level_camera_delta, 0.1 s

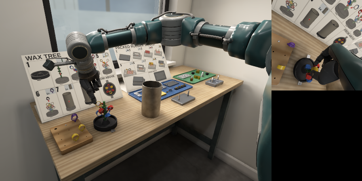R -162 293 559, 32 93 -16, -35 27 90, 6, tips 15 31 124, 16 61 125, 7 44 70, -10 41 61, -22 40 56. Camera 414, 1 41 91, 100 -2 0

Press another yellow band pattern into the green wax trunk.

R482500486497500514501t500500500i500501500m500500504r500500502l501500502
